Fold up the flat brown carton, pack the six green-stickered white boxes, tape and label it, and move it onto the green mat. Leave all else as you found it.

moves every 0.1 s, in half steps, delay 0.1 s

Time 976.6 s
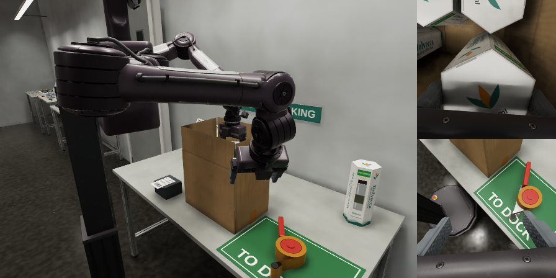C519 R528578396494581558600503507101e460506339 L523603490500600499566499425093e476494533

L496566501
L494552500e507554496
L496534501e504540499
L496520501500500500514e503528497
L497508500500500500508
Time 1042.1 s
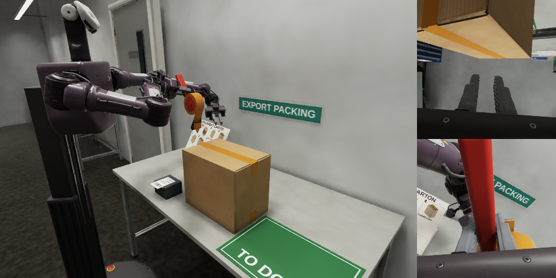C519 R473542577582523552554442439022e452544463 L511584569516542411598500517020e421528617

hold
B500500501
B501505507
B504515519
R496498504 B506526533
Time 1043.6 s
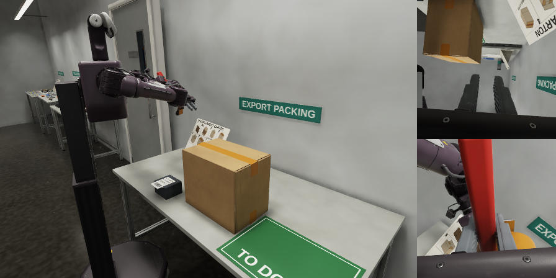C519 R430543666554523581574442467022e459543551 L468585674551542425583500556020e367528680

B502506508
hold
hold
hold
hold
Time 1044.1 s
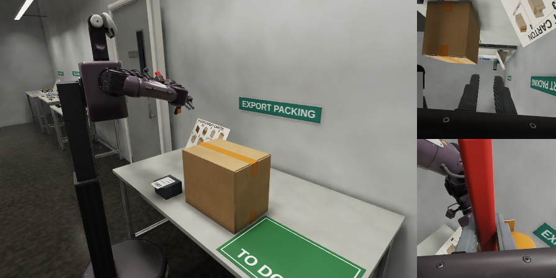C519 R430542666553523582575442468022e459543554 L467584674552542426582500557020e365528681

hold
hold
hold
hold
hold
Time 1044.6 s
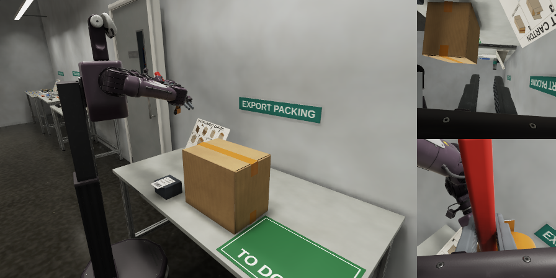C519 R429542668552523582575442468022e459543555 L466584676552542426582500557020e365528681

R506530483516506517500
R511564473531512536500
R517576468534516542500
R518572464531516545500
R517572459528514548500
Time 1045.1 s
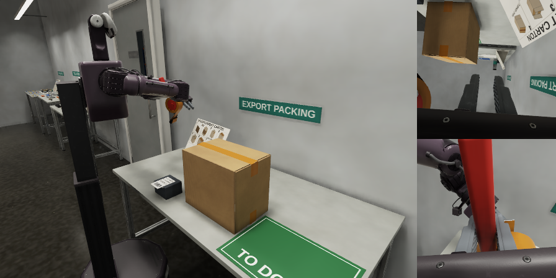C519 R432558661554520582584479450022e463537551 L467585676552542426582500557020e365528681

R518572455525512547500
R520574454524512549500e507540463
R518574452521510552500e506566448
R520574448518510554500e505582424
R520572445514508556500e500592404
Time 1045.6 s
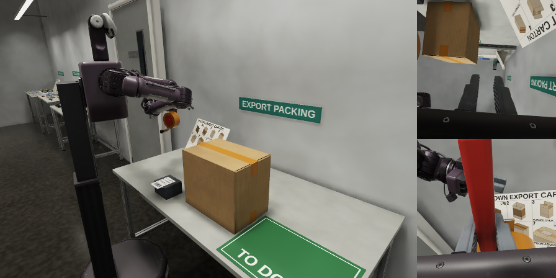C519 R438579650550530582575533443022e466549539 L467584676552542426582500557020e365528681

R519574444511508556500e488600382
R519572441507506557500e473596369
R519572441504506557500e463580370
R520570440500508555500e460558384
R519570441494508555500e460540405
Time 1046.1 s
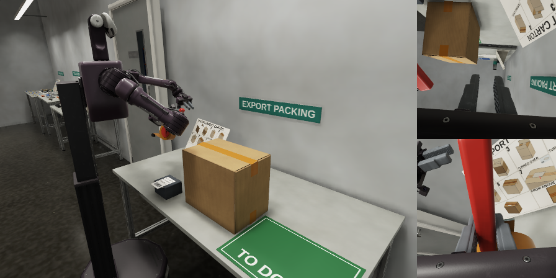C519 R444600634534549580542569441022e459571507 L466584676552542426582500557020e365528681

R519568441490508553500e467524427
R520570440487510553500e476514448
R522572441481512553500e484508468
R520572443476516553500e490506490
R519572444474520552500e497504506
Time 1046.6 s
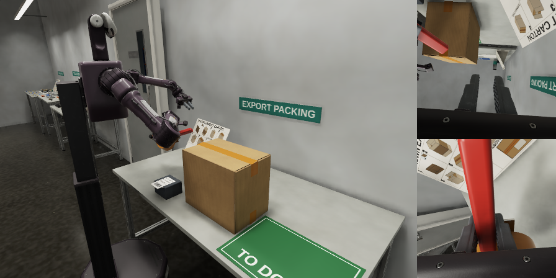C519 R450621619511572569498569428022e453575493 L467584676552542426582500557020e365528681

R517572448472522549500
R518572452468524544500
R517570459466528540500
R514570465466532537500
R512570469466536534500
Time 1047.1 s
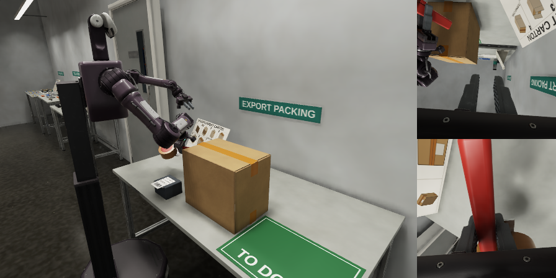C519 R455642606492590544456536418022e452577501 L467585676552542426582500557020e365528681

R512570472465538530500
R512570478464538526500
R510570482465538522500
R503576489480524514500
R499580493
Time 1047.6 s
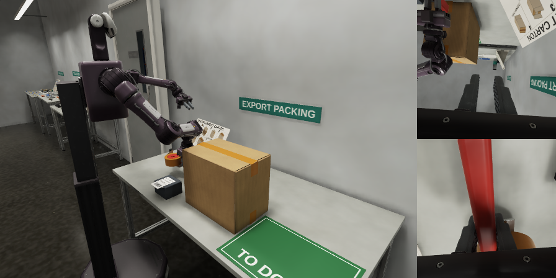C519 R458664602483597519426500433022e450579517 L467585676552542426582500557020e365528681

R499572496
R500560497503500500500
R499542499
R499526496503498503533
R499510499
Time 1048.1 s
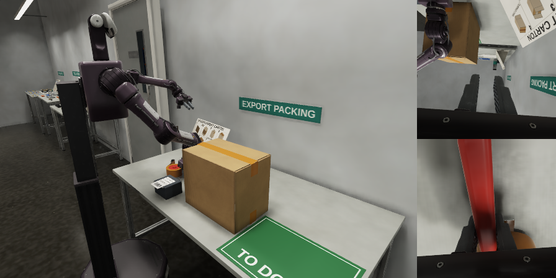C519 R457679602482596519426500432022e447581523 L466584676552542426582500557020e365528681

hold
hold
hold
hold
R499494496
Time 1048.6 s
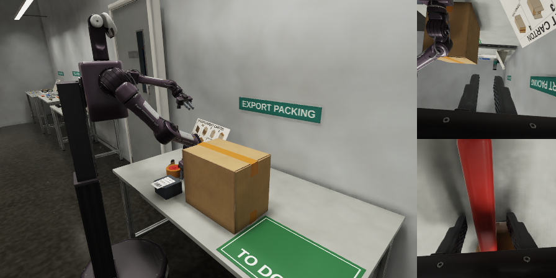C519 R458680602481596520426500432055e447581523 L467585676552542426582500557020e365528681

R499474496
R497452497
R499426499
R500408497
R500402497
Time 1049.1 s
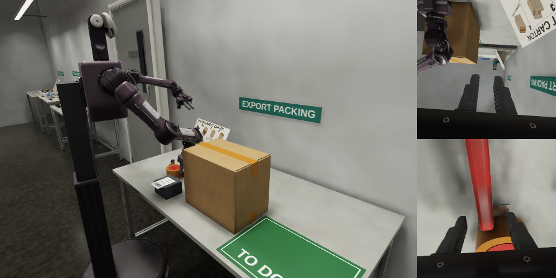C519 R458664601482596520426500432055e450579517 L467584676552542426582500557020e365528681

R499412499
R499448499
R499482499
hold
hold
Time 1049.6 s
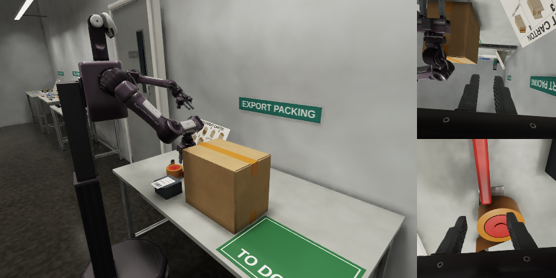C519 R458652602482596520426500432055e452578516 L466585676552542426582500557020e365528681

hold
R499498496
R488496484510498496479
R470488465529490490500
R454480445543486484500
R438474429550488483500
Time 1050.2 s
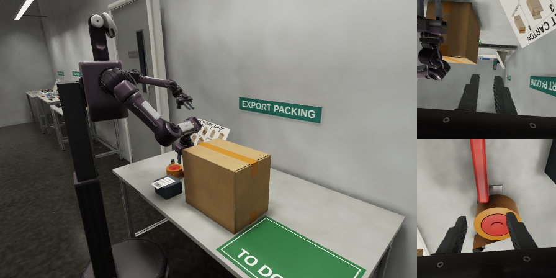C519 R454651597485594532430513430042e448580496 L467585676552542426582500557020e365528681

R433470423549490482500
R434470425544494483500
R437472427540500484500
R440474430536504483500
R441476429535506481500
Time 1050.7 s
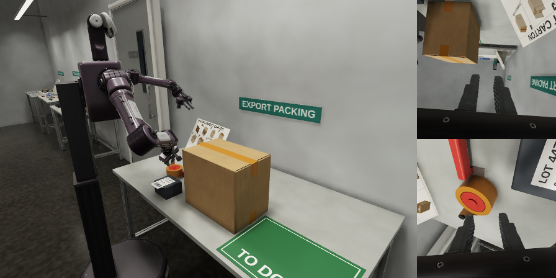C519 R436643577496575566439551439034e433564456 L466584676552542426582500557020e365528681

R443478425532510481500
R442478418529514478500
R440482413529518475500
R440486408529524470500
R442492404525532463500
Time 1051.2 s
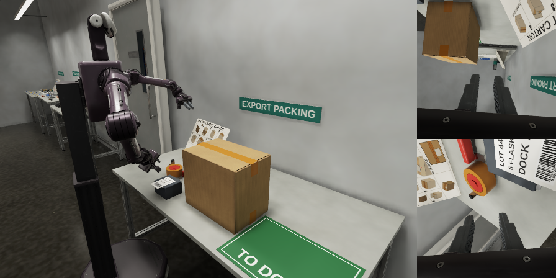C519 R421637555518552583445576464034e423550443 L467584676552542426582500557020e366528681

R447500409520536457500
R458512421516540452500e381562516
R472522438509542451500
R484532460500540448500
R495534477496534455500
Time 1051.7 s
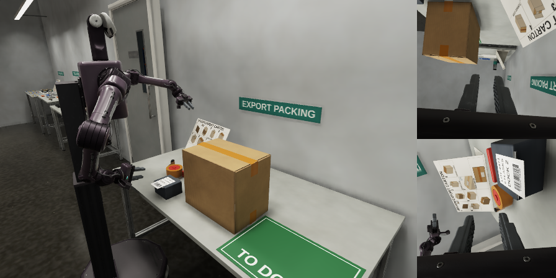C519 R410640534562523575475597491034e391565450 L466584675552542426582500557020e366528681

R497520491498520477500e428532546
hold
hold
R499502496500500500500
hold
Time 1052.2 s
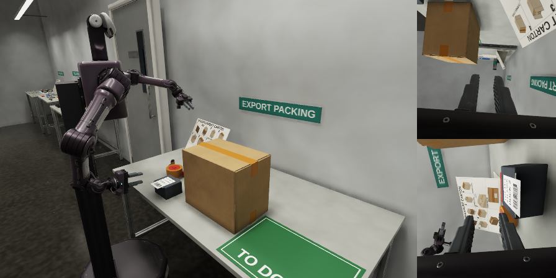C519 R410643533573514566489599491034e381569455 L467585676552542426582500557020e366528681

hold
hold
hold
hold
R499500499
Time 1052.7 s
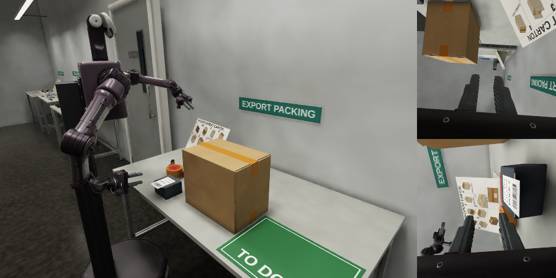C519 R410644533573514566489599491034e381569455 L466584676552542426582500557020e366528681

hold
hold
R512534510e482516522
R523568522e475536546
R529572525
R529560525
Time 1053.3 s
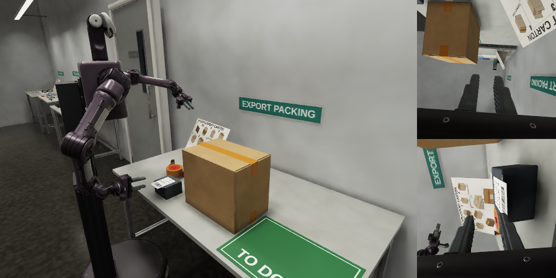C519 R414655537574513566490599492034e378576464 L466584676552542426582500557020e366528681

R532542528
R535524528
R532512525
R525506521
R514502512
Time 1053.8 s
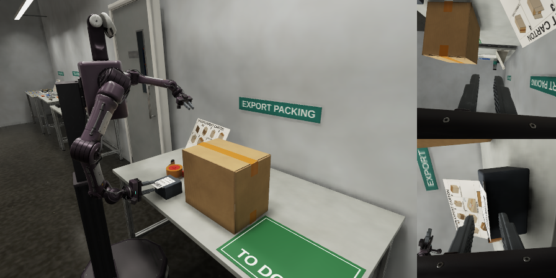C519 R423662544574513566490599492034e381582470 L467584676552542426582500557020e366528681

hold
hold
R499500496500500500466
hold
R500500497
hold
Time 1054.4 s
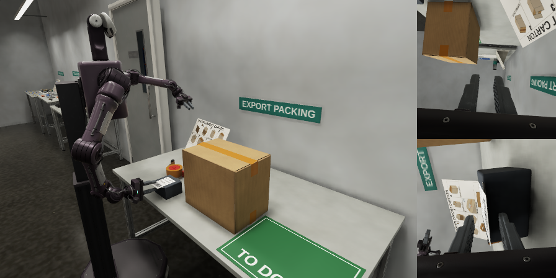C519 R423662545573514566489599491021e381582470 L466584676552542426582500557020e366528681

hold
hold
hold
hold
R499502499
R497494497
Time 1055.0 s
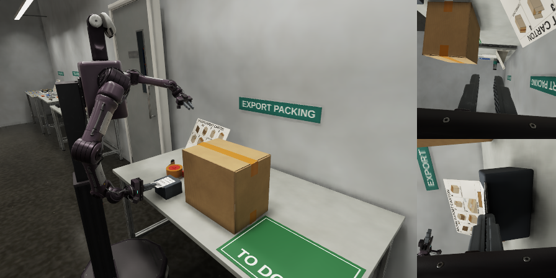C519 R423661545574513567491599492000e381582470 L466584676552542426582500557020e366528681

R496484496
R492464491
R483446485
R481430482
R484418483
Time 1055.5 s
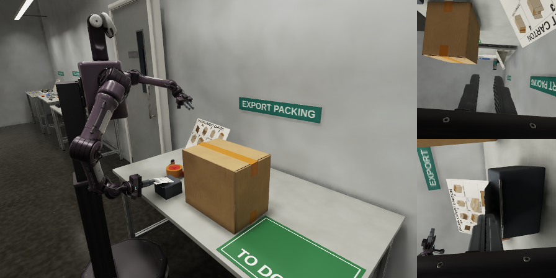C519 R421652543573514566489599491000e383575460 L466584676552542426582500557020e366528681

R486414485
R489420488
R495452494
R497484497
hold
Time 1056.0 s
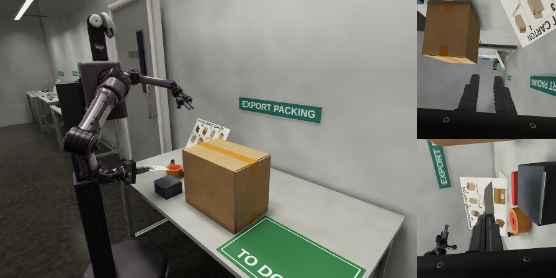C519 R419634541573514566489599491000e387566451 L467584676552542426582500557020e366528681

hold
B500500502
B497496511
B492489528
B487482544
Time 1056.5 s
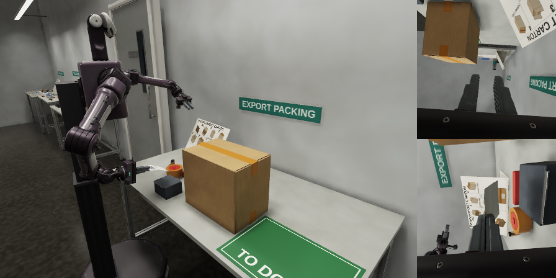C519 R419634541572514568490599491000e391566450 L464585677554542427581500559020e360528679

B485479553
B485479553
B488482544
B492489528
hold
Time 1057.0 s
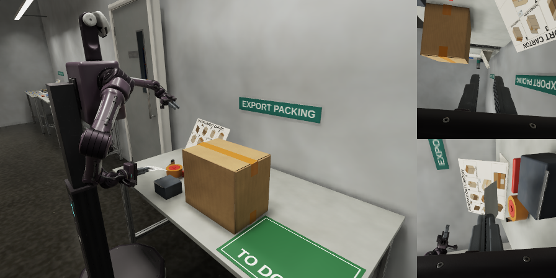C519 R418634538559513580492599490000e407566444 L438584680566542438568500573020e338528665

hold
hold
hold
hold
hold
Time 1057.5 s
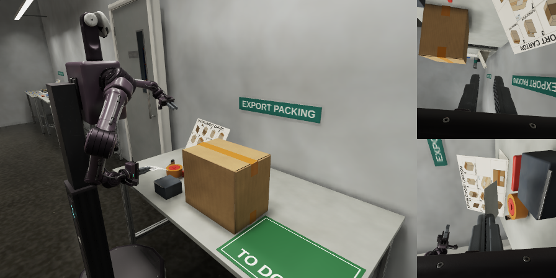C519 R419634539558514580492599489000e407566445 L437585682566542438568500573020e338528665

hold
hold
hold
hold
R527458511496494498500
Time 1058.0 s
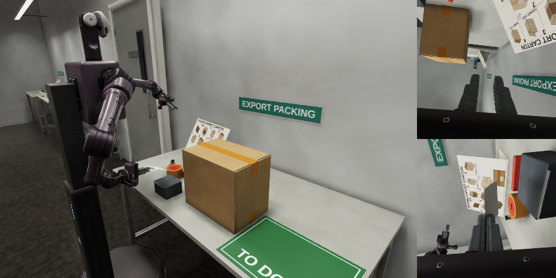C519 R419634539558514580491599489000e407566445 L437585681566542438568500573020e338528665

R556420521493486496500
R569416523492470494500e627422474
R567424519490456490500
R559430513489450488500
R555436506490452490500
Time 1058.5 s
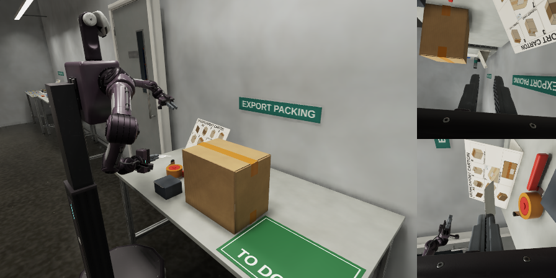C519 R434615544536518591502598480000e442543441 L438584681566542438568500573020e338528665

R552438500492454491500
R551440496489454491500
R553442492487456493500e573352577
R561440483487456493500e531352567
R573436470486452494500
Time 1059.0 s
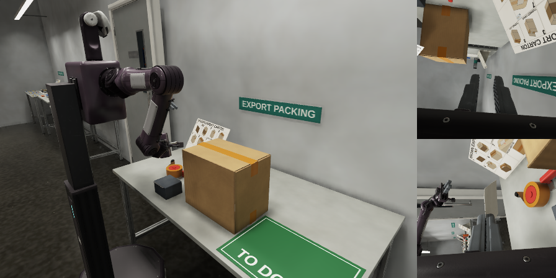C519 R450599544496527596519595474000e466504461 L438585681566542438568500573020e337528665

R575434460483450497500
R578436454483454497500
R579440450482458498500
R581442446482460498500
R582444442482466498500
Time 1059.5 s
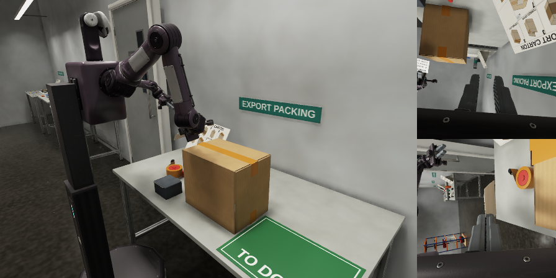C519 R471582532458543580534589470000e462481471 L437584681566542438568500573020e337528665

R584448437480470499500
R583452433480474499500
R583458430480482499500
R581476429482494501500
R577504427484510498500
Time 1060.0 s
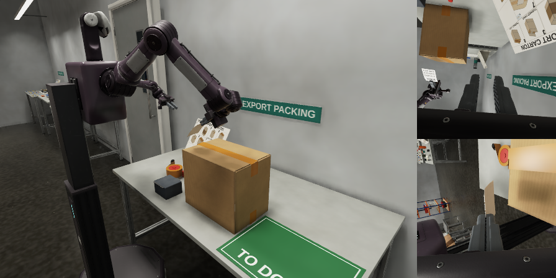C519 R496568515442557558542582462000e461486465 L438584681566542438568500573020e337528665

R555516442489514497500
R522512471494508497500
hold
hold
hold
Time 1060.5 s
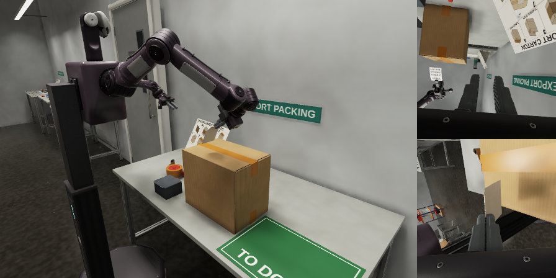C519 R506571505447562558541579454000e462489464 L438584681566542438568500573020e337528665

hold
hold
hold
R494498500
hold
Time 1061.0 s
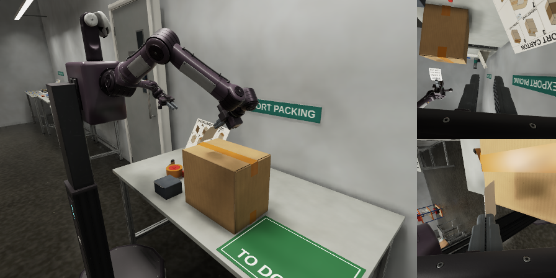C519 R506571505447562558541579454000e462489464 L438584681566542438568500573020e337528665

hold
hold
R491532508495502494500
R485566517490502490500
R484568518493500493500
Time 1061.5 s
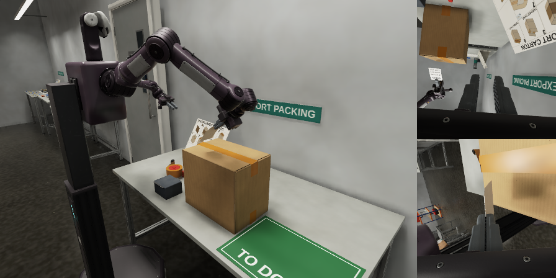C519 R505576506449564557542576451000e465487470 L437584680566542438568500573020e337528665

R491556514499500496500
R502548496
R512542481
R515542475
R515542478
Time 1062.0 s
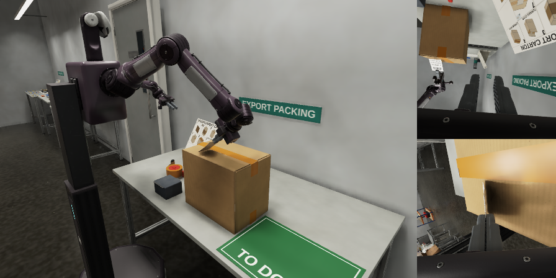C519 R505591506450566556544575450000e470495472 L438584681566542438568500573020e337528665

R513542482
R509538486499502499514
R503522492499502499513
hold
hold
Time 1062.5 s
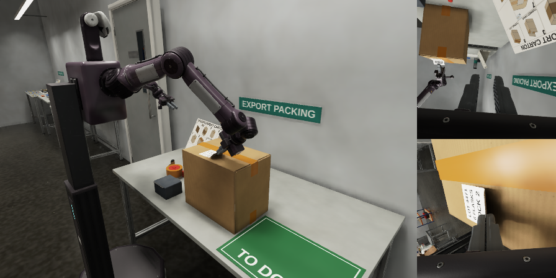C519 R508600503451566556544575450000e473503470 L438584681566542438568500573020e337528665

hold
R497498500
hold
hold
R499498499
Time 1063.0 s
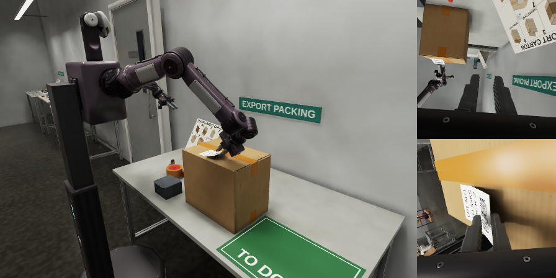C519 R509600503451567556544574450013e473503470 L438584681566542438568500573020e337528665

R506500489
R516502476
R522502468
R522496471500500500487
R507478487
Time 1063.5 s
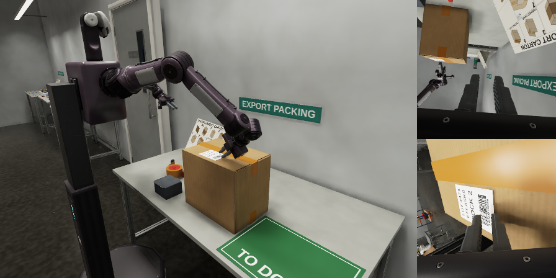C519 R513601497451567556544574450013e472509468 L438584681566542438568500573020e337528665

R487462510
R461460543
R439468566
R433492572e507448548
R437516567e514470553
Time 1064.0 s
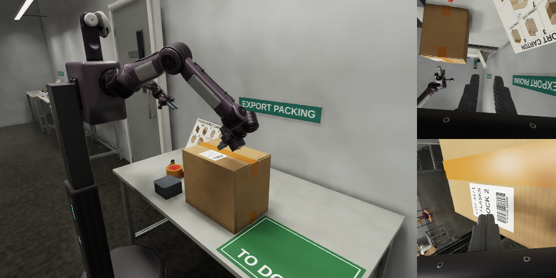C519 R506594506451567556545574450000e471494474 L437584681566542438568500573020e337528665

R445532558501500501500e516486549
R453536550
R468534530
R484528512
R494516503
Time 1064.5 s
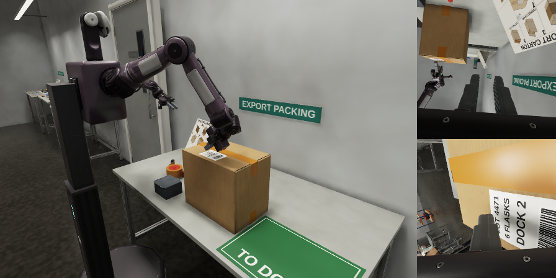C519 R494602519451567556544575450000e475493483 L438584681566542438568500573020e337528665

R500506497
R515502478
R532500459
R544500445
R550500439
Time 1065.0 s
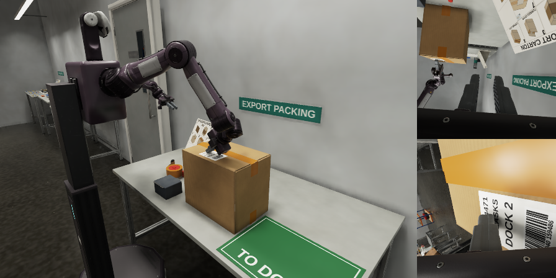C519 R498604514451567556544575450000e475499478 L437584681567542438568500573020e337528665

R547500439
R541500447
R524500470
R506494489
R502474493
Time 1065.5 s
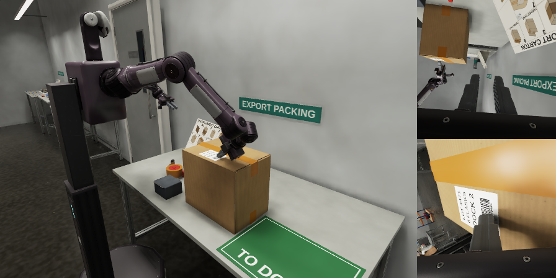C519 R509604502451566557543575450000e473507470 L437584681566542438568500573020e337528665

R504450493
R507428487
R509420483
R506446489
R499480496
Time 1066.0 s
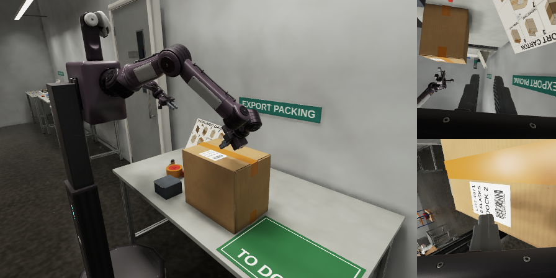C519 R512589499451567556544574450000e469499467 L438584681566542438568500573020e337528665

hold
hold
hold
hold
R496496501
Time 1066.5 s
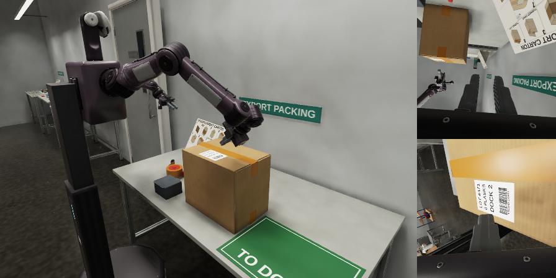C519 R512588499451567556544575450000e469499467 L438584681566542438568500573020e337528665

R494494503
hold
hold
hold
B500499500
R496498498 B500494501
